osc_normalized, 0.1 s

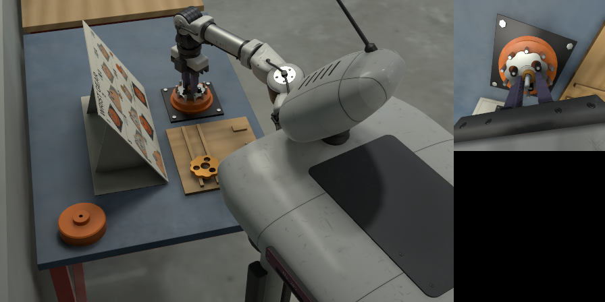R 893 -97 66, 1 0 -100, -97 -24 -1, 22. Base. Camera -440 595 1208, 62 -38 -68, -51 -86 2

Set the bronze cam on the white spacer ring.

[-0.001, 0.000, -0.004, 0.000, 0.000, 0.000, 0.32, 0.000, 0.000, 0.000]
